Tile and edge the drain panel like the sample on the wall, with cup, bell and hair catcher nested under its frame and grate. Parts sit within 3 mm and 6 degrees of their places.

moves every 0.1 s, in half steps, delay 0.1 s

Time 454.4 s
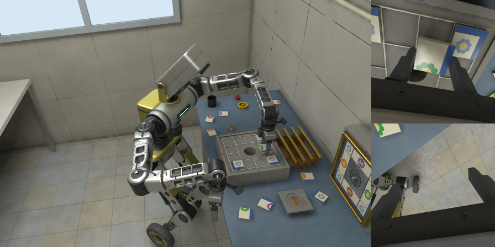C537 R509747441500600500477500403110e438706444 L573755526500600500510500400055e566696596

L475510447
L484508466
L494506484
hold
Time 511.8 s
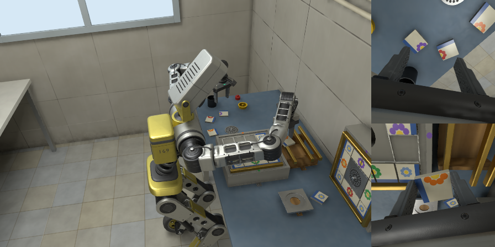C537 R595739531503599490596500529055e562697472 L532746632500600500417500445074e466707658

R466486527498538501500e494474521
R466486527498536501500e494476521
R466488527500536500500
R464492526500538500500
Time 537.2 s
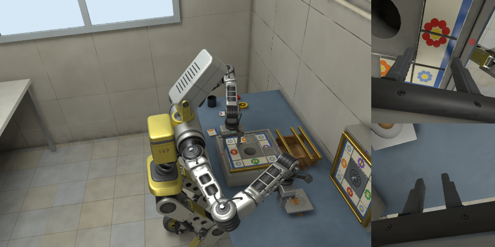C537 R571746442500600500512500401028e512707403 L535759547500600500401500484062e534693621

L498496595498464501500e430498590
L498500598500462500500
L498502598501464502500
L499502596501464502500
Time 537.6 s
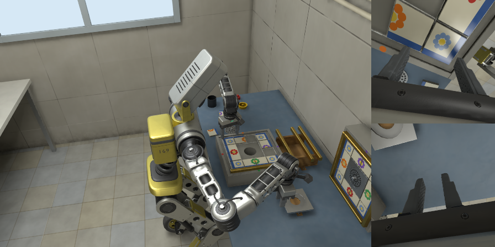C537 R571746442500600500512500401028e512707403 L535759568500600499409500458074e517695640

L499504596501462502500
L498506598502462499500
L499508599502462499500
L499508596500462500500
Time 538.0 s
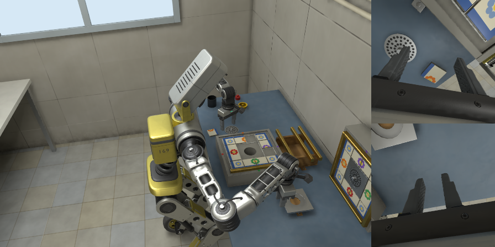C537 R571746442500600500512500401028e512707403 L535759587500600500422500437074e502699651

L499510596501462502500
L499512596501464502500
L499514596502464499500
L499516596502462499500
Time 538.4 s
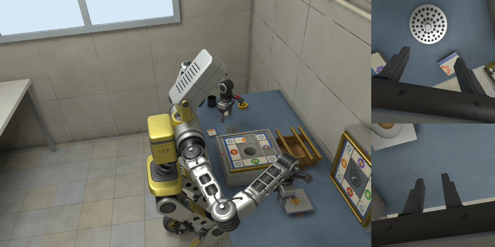C537 R571746442500600500512500401028e512707403 L535762611500600499446499416074e478706658

L499518596501462502500
L499524594501462502500
L501528592502464499500
L500534585502466499500
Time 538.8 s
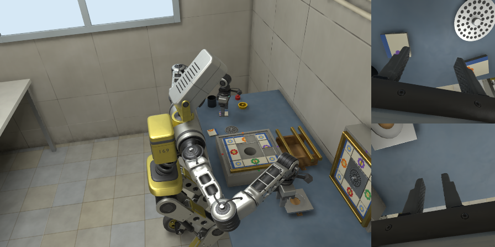C537 R571746442500600500512500401028e512707403 L535767632500600500472499404074e467709658

L499542575500468500500
L501544555500476500500
L499538530500488500500
L499524511502496499500
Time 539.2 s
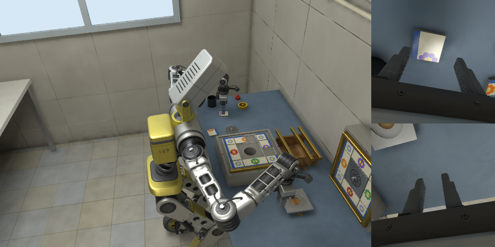C537 R571746442500600500512500401028e512707403 L535776646500600499493499400074e465710658

L500510503
hold
hold
hold
L503514500
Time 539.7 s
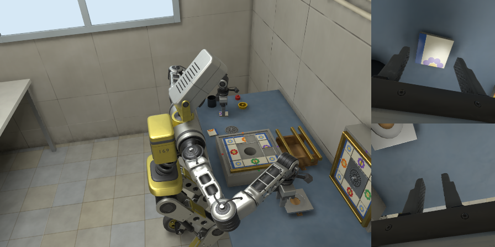C537 R571746442500600500512500401028e512707403 L535778647500600500493500400074e465710658

L506526500
L503522500
L502508499500500500460
L502500499500500500460
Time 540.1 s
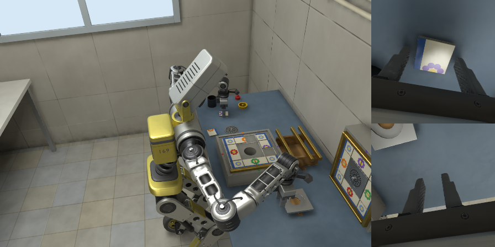C537 R571746442500600500512500401028e512707403 L536782647500600500493500400074e466711658

L500498500500500500460
L500498500500500500490
L500498500500500500490
L500500500500500500490
hold
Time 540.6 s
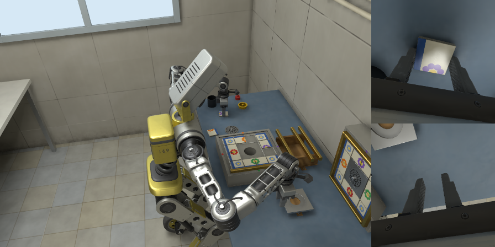C537 R571746442500600500512500401028e512707403 L536782647500600500493500400055e466711658

L500500500
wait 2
L503478492500502500500
L508456479500506500500
R500500500 L520446453500518500500
L532448424500528500500
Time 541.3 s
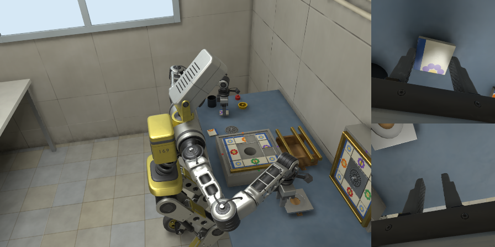C537 R571746442500600500512500401028e512707403 L537777645500600500491500400055e467710658

L539456408500534500500
L539462402500536500500
L541468401500538500500
L542470399500538500500e589476483
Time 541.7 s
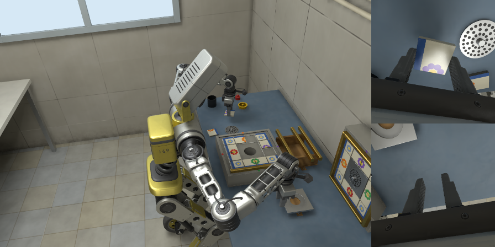C537 R571746443500600500512500401028e512707403 L544767626500600500468500405055e480708658

L542474399500536500500e597476474
L544476398500536500500e596478467
L542480397497538500500e593478458
L542480399497538500500
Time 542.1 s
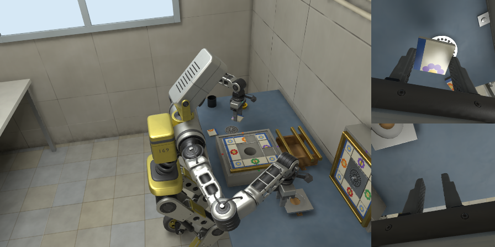C537 R571746443500600500512500401028e512706403 L553761603500600501442500418055e500703652

L544480398500536500500
L542484397500536500500
L542484397499536498500
L542486397499536498500e573490423
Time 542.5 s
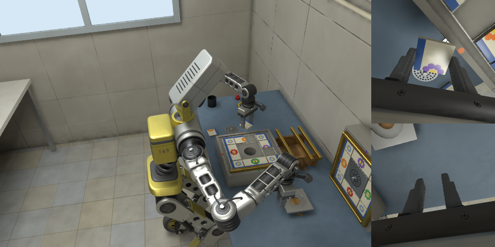C537 R571746443500600500512500401028e512707403 L563757581499600500422500438055e520700639

L542488397499538498500e568486414
L542490397500538500500
L544494398500536500500
L544498398499536498500
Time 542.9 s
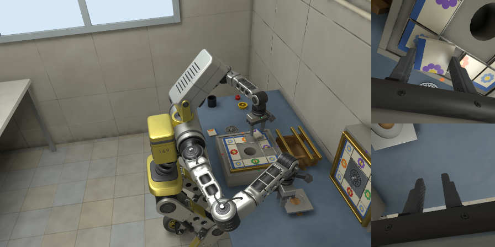C537 R571746443500600500512500401028e512707403 L572754558499600500407500462055e535698620

L539504405499532498500
L534510417499526498500
L525514444500516497500e515508441
L515516471e508504467
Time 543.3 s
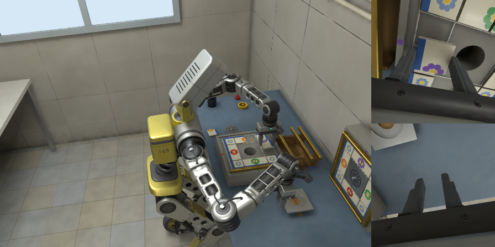C537 R571746442500600500512500401028e512707403 L580755537499600500401499486055e544700599

L506512489e502502487
hold
hold
hold
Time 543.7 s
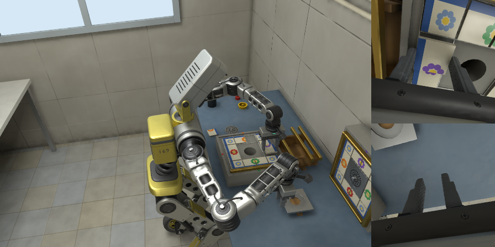C537 R571746442500600500512500401028e512707403 L582758533501600500401501488055e544700595

L500510500
L500520497
L500522497
L500518500
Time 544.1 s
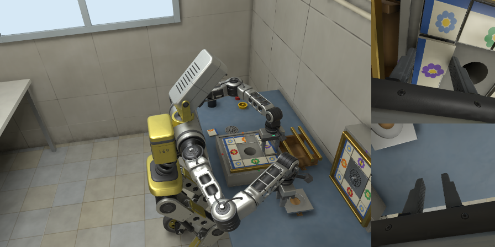C537 R571746442500600500512500401028e512707403 L582761532500600500401500488055e545702594

L501514502
L501510502
L500504500
hold
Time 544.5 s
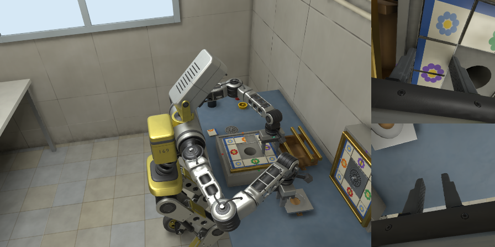C537 R571746443500600500512500401028e512707403 L582763533500600500401500488055e545703594

hold
L500502500500502500510
L500502500500502500507
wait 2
L503490500
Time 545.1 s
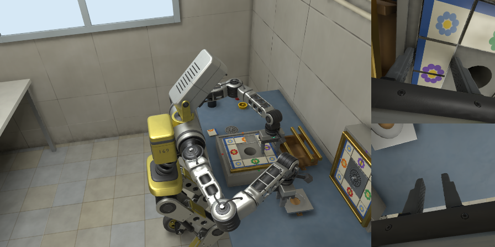C537 R571746443500600500512500401028e512707403 L582763533500600500401500489062e545704595

L507474502
L527468513
L559472528
L577482536500500500466
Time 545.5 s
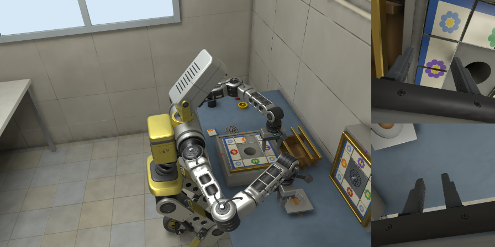C537 R571746442500600500512500401028e512707403 L584759534501600500401501489062e545702594

L581490538
L569498533e504502465
L548504522500500500500e504500465
L526506512
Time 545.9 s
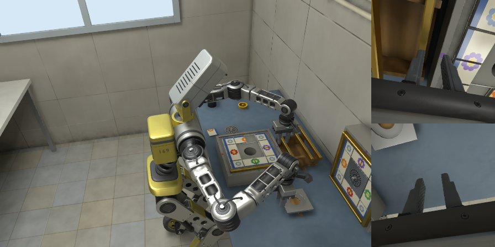C537 R571746443500600500512500401028e512707403 L601756541500600500401500489028e545702588

hold
hold
L501500502
hold
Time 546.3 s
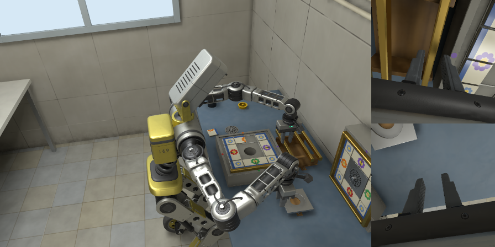C537 R571746443500600500512500401028e512707403 L604757543500600500401500489028e546703585

hold
L502506499
L502514499
L502522499
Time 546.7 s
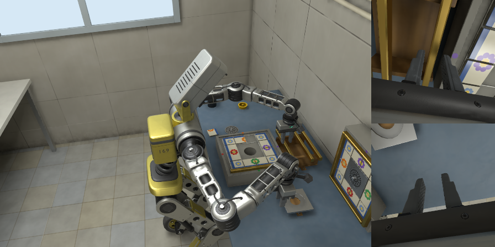C537 R571746442500600500512500401028e512707403 L605758543500600500401500489028e546704585

L500526500
L500520500
L501510502500498500472
hold
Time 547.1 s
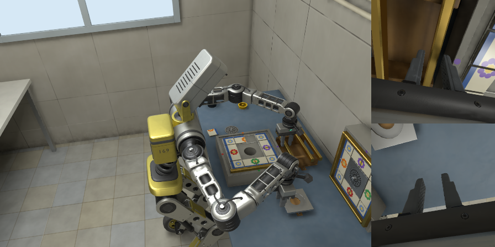C537 R571746443500600500512500401028e512707403 L605762543500600500401500489028e546706585

L500498500500500500500
hold
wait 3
L497480500
L492460499
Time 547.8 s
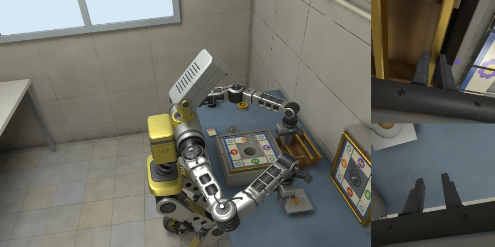C537 R571746443500600500512500401028e512707403 L605762543500600500401500488013e546706585

L465452496
L432454493
L410464491e487468567
L399476490e485472561
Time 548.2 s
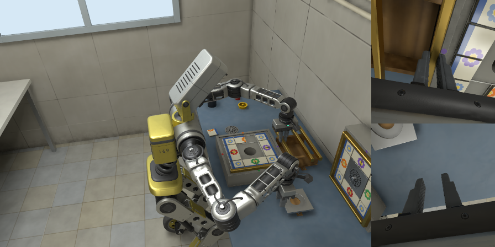C537 R571746443500600500512500401028e512707403 L597753542501600500401501488013e545700592

L394488489e485482553
L394492489e486486544
L394496489e486488536
L393500487e488490526
